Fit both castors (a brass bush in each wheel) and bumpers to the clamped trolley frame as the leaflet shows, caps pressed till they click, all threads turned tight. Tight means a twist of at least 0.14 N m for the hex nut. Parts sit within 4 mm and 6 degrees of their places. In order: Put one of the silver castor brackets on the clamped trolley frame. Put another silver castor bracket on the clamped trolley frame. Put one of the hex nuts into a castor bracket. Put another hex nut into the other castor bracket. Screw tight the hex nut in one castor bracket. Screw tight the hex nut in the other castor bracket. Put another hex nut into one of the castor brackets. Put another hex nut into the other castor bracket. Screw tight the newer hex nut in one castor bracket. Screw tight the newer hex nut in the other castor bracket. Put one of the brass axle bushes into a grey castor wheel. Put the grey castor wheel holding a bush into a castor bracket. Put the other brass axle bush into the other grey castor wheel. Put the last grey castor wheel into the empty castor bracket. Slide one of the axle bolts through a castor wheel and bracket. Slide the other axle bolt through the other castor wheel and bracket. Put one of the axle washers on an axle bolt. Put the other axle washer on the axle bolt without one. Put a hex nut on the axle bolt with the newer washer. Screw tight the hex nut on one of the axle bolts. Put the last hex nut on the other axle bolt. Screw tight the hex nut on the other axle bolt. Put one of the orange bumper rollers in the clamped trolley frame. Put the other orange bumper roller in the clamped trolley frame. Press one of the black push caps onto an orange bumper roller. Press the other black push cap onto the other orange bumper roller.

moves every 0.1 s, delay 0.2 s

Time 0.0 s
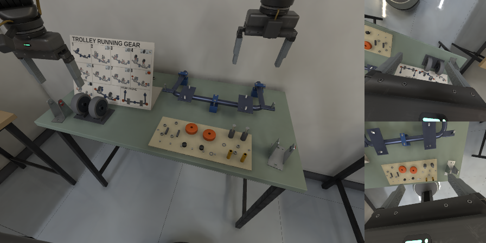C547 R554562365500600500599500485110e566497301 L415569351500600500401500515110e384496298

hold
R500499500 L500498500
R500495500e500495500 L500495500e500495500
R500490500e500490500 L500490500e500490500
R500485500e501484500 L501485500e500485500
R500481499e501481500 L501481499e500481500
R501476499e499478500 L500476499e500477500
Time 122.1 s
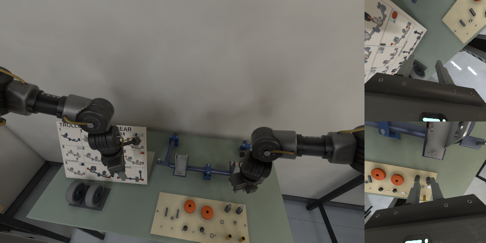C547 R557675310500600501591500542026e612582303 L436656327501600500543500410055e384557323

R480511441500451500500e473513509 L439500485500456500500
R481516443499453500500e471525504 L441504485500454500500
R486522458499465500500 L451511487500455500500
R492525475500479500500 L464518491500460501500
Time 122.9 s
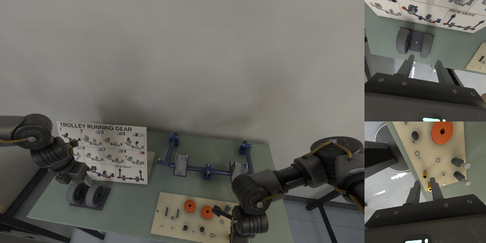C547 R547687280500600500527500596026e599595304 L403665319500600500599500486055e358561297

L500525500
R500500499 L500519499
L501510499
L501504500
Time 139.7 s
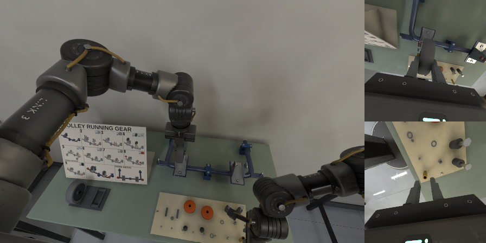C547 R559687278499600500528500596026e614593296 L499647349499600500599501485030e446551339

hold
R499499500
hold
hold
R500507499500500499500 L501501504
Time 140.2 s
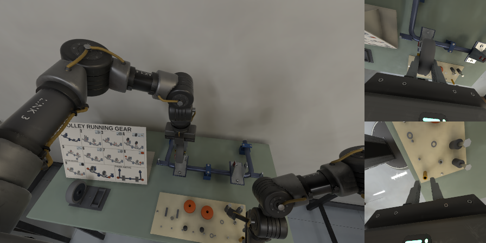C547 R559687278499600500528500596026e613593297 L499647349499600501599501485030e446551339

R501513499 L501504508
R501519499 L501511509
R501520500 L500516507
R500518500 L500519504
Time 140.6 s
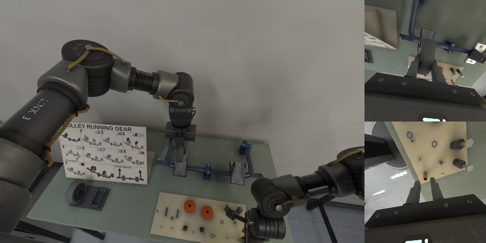C547 R559690278500600500528500596026e613596295 L499648351499600500599501485030e447553339

R500512499 L500519501
R500506499 L500515500
R500502499500500500474 L500511499
L500506500
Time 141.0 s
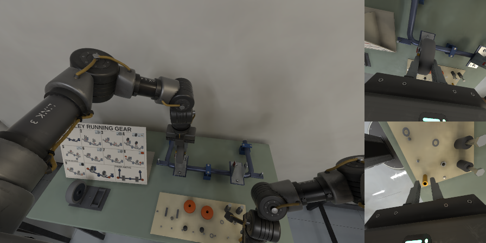C547 R559696278500600500528500596026e613600293 L499656352499600500599501485030e448558339

L500505500
L500504500
L500504499
L500503499
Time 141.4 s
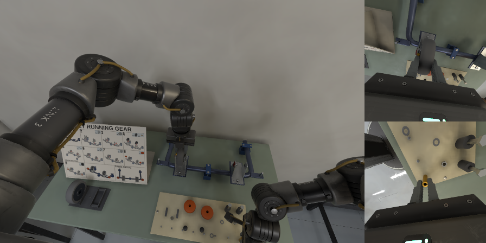C547 R559696278500600500528500596012e613600293 L499659353499600501599501485030e448560339

L500503500
L500501500
hold
hold
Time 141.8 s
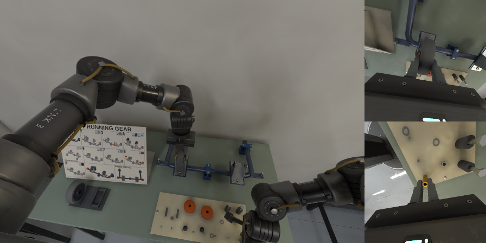C547 R559696278500600500528500596012e613600293 L499661352499600500599501485030e449561339

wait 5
L500503500
L500507499
L500510499
L500509500
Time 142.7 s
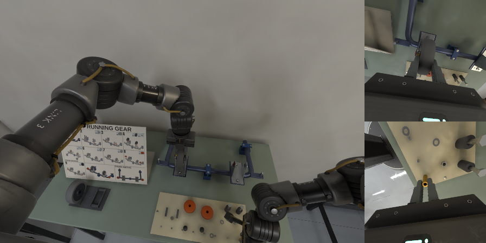C547 R559696278500600500528500596012e613600293 L499662353499600500599501485030e449562339

L500508500
L500505499
L500502499
hold
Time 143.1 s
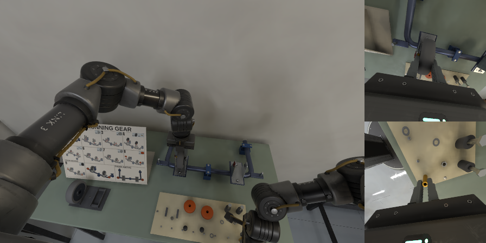C547 R559696278500600500528500596012e613600293 L499665352499600500599501485030e450564338

hold
L499501500499500500516
hold
hold
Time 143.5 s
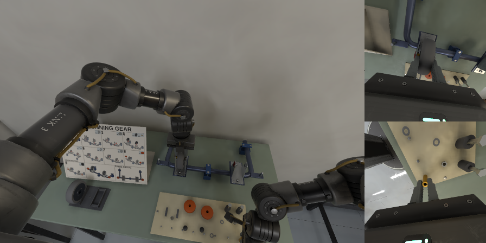C547 R559696278500600500528500596012e613600293 L499665352500600501599500485030e449565338

hold
hold
hold
hold
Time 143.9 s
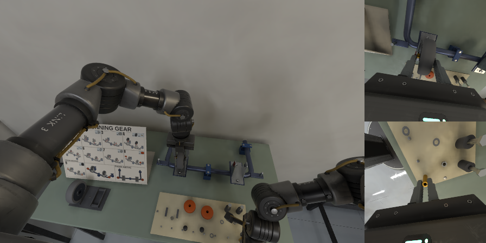C547 R559696278500600500528500596012e613600293 L499666352500600500599500485046e449565338

hold
L500499500
L500494500
L499486499
L492471498
L481463495e476469504
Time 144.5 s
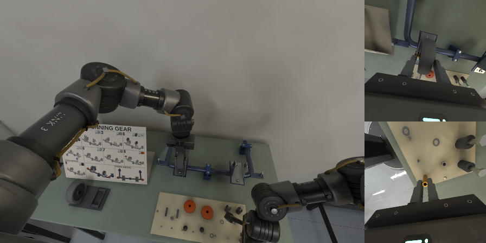C547 R559696278500600500528500596012e613600293 L499663352500600500599500485046e449563338

L462469491
L446484486500500500509
L436496483
L434501483
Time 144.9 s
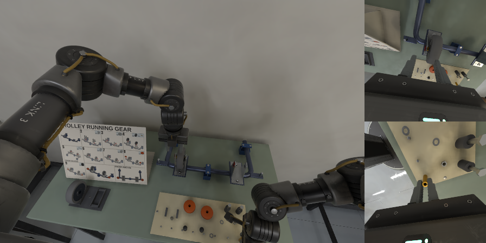C547 R559697278500600500528500596012e613600293 L486653349500600501599500485046e434554340

L435504483
L436505483
L436506483e441498481
L436507483e442499477
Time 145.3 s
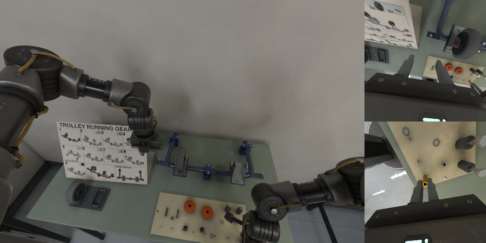C547 R559697278500600500528500596012e614600292 L461653343500600501599500485055e409554335

L436507483
L436508483
L436508483
L437509483
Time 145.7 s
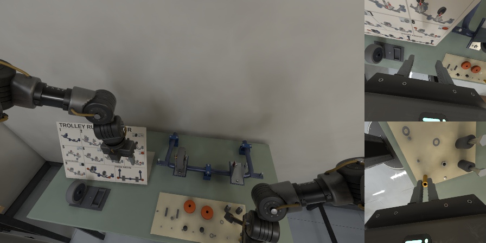C547 R559697278500600500528500596012e614600292 L436657336500600500599500485055e386554325

L437511483e449510454
L438512484e453509452
L437514484
L438516484
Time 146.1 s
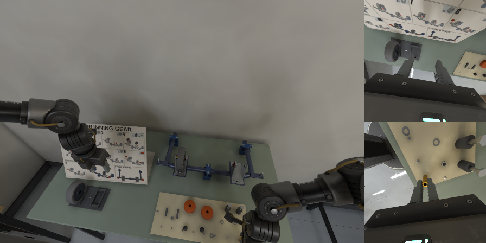C547 R559696278500600500528500596012e614600293 L411660329500600500599500485055e366557307

L440521484
L444525485
L457528489
L473527493
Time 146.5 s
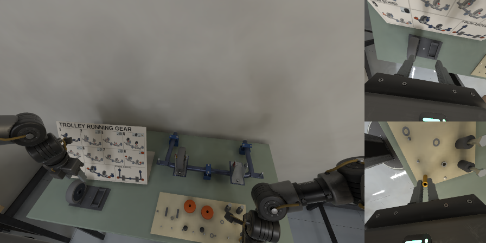C547 R559696278500600500528500596012e614600293 L388668323500600500599500485055e354560290

R501500500 L488518497
hold
hold
L501499500500499500500
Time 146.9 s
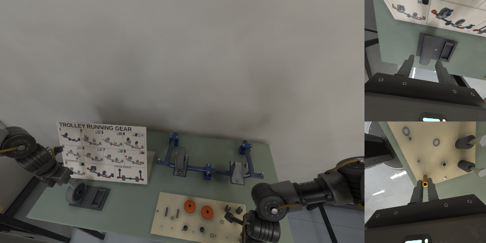C547 R559696277500600500528500596012e614600292 L380676321500600500599500485055e353562287

hold
L500500500
L500503500
L501508500
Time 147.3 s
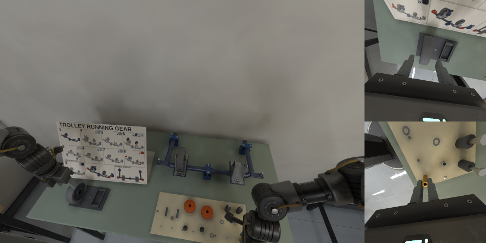C547 R559696278500600500528500596012e614600293 L380676322500600500599500486055e353562288

L501513500
L501517500
L501518500
L501517500
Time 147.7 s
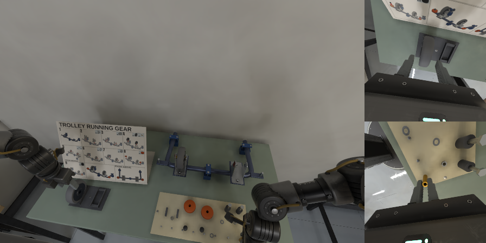C547 R559696278500600500528500596012e614600293 L381680322500600500599500486055e354565290

L500515500
L500512500
L500508500
L501503500500500500500
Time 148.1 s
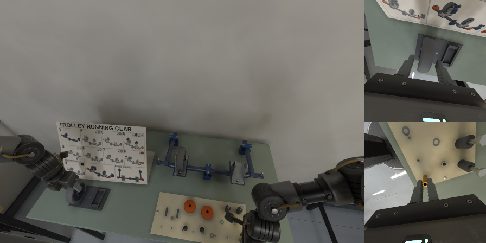C547 R559696278500600500528500596012e614600293 L381686322500600500599500486055e356568293

hold
hold
L500500500
L500500500500500500460
L500500500500500500460
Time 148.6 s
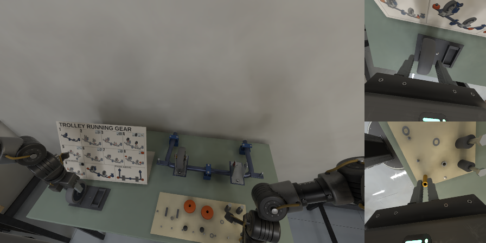C547 R559696278500600500528500596012e614600293 L381687322500600500599500486055e357568293

L500500500500500500460
L500500500500500500460
L500500499500500500462
hold
hold
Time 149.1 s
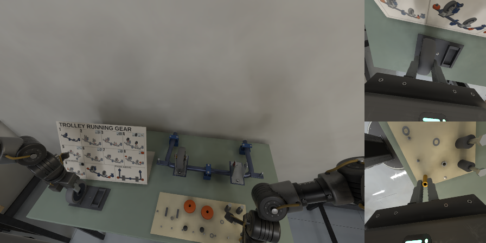C547 R559696278500600500528500596012e614600293 L381687322500600500599500486030e357568293

L500500500
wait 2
R500494500 L500493500
R499485500500499501500e500488507 L500485500
R495469503501497505500 L500469501
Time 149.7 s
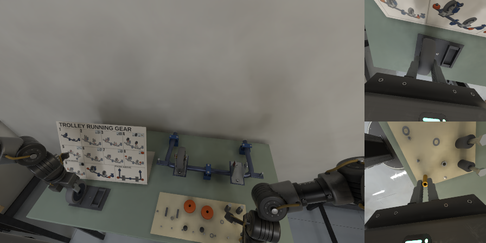C547 R559696277500600500528500596012e614599293 L381687321500600500599500486030e356568293

R489458506502494510500 L502457500
R477460512504489520500 L515451499
R466468519507483528500 L530455498
R460477525511481534500 L546467498
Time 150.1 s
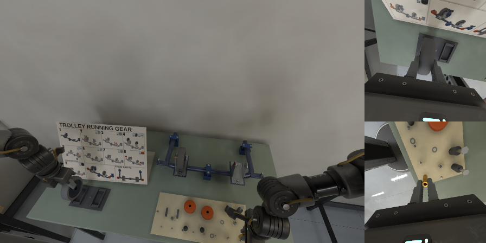C547 R555682280487599502520501598012e621591293 L383673321500600500599500486030e353562287

R457481530514481535500 L557478498
R456485531517482535500e522516461 L562488498
R454485532519484535500e509519472 L561492498
R454486531521486535500 L561495498499501500500
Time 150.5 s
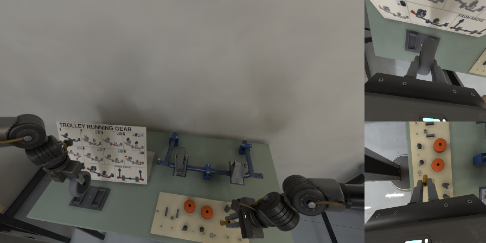C547 R537674290445583508496488599012e634594277 L402662321499600500599501486030e357560296

R455486530522488534500 L561496497
R454487529524489533500 L562497496e549506548
R453487529525492533500 L562497496e552505545
R449487529526494532500 L561498497e558505542
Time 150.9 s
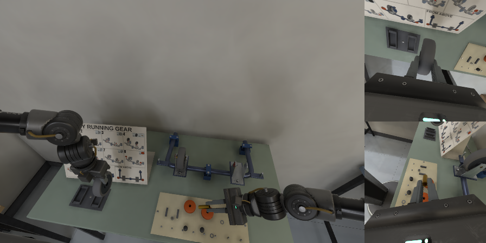C547 R519669302413547513491458590012e631605271 L427661320499600500599501485030e374563315

R446488527524496530500 L562498497500501499500e562504538
R451491521518499522500 L561498497e565503533
R461496513510500513500 L562497496
R478499506504501505500 L562496496
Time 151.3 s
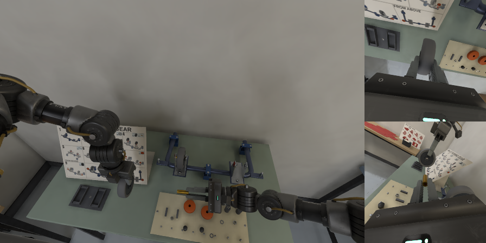C547 R500664312401506515507432573012e613621273 L451661318500600499599500484030e398565330

L561495496
L551496497
L539496498
L521497499
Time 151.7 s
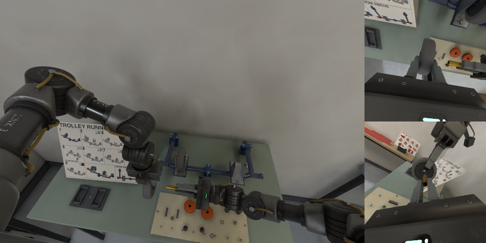C547 R494664314401501516511430570012e607624274 L473660317500600499599500484030e422566338

hold
hold
hold
hold
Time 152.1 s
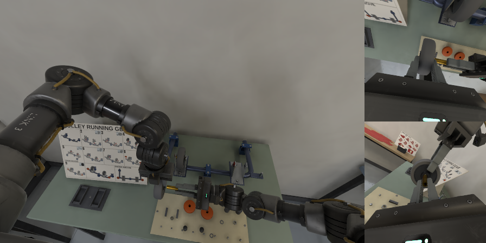C547 R494664314401501516511430570012e607624274 L479659317500600499599500484030e428566338

R499501501501504504500
R497502501502508508500
R495503500502508508500
R495502500501506506500
